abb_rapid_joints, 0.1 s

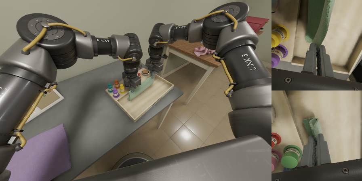R joints 111 19 -125 77 -67 25 25, 619 -239 112, 0 0 -100, -85 -52 0, 4. L joints 109 -13 -112 74 -70 24 120, 517 -71 112, 0 0 -100, -85 -52 0, 4. Torso joints 661. Base. Head -11 49. Camera 127 -16 555, 65 -13 -75, -20 -98 0
T_ROB_R: MoveAbsJ [110.9,19.3,-125.3,77.0,-66.8,25.0,25.3], vmax, fine, tool0;
T_ROB_R: g_MoveTo 4.4;
T_ROB_L: MoveAbsJ [108.6,-13.3,-111.6,74.0,-69.6,24.4,119.6], vmax, fine, tool0;
T_ROB_L: g_MoveTo 4.5;
Set_torso [661.4];
Set_base [0.0,0.0,0.0];
Set_head [-11.5,48.7];

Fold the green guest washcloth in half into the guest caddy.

T_ROB_R: MoveAbsJ [110.6,21.2,-124.8,80.5,-66.2,23.0,26.6], vmax, fine, tool0;
T_ROB_R: g_MoveTo 0.0;
T_ROB_L: MoveAbsJ [108.5,-13.8,-112.3,76.0,-67.9,23.8,122.5], vmax, fine, tool0;
T_ROB_L: g_MoveTo 0.0;
